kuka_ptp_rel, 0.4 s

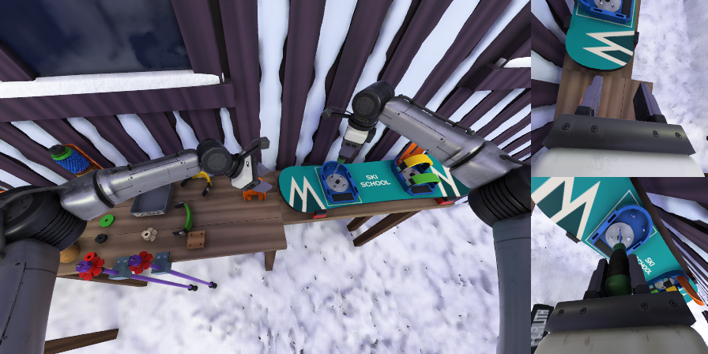R joints 89 44 -85 79 89 -94 156, 616 -319 228, 0 0 -100, 85 -53 0, 29. L joints 87 27 -94 95 109 -44 -31, 536 -35 207, 0 -71 -71, -100 0 0, 50. Torso joints 300. Base. Head -6 55. Camera 232 -8 658, 57 -6 -82, -11 -99 0

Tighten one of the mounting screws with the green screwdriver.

R: PTP_REL {A1 -0.34, A2 0.17, A3 0.05, A4 0.17, A5 -0.21, A6 0.23, A7 -48.61}
R: GRIP(0.4)
L: PTP_REL {A1 -0.23, A2 0.00, A3 -0.13, A4 -0.02, A5 -0.14, A6 0.19, A7 -0.10}
SET_torso({t1 2.7})
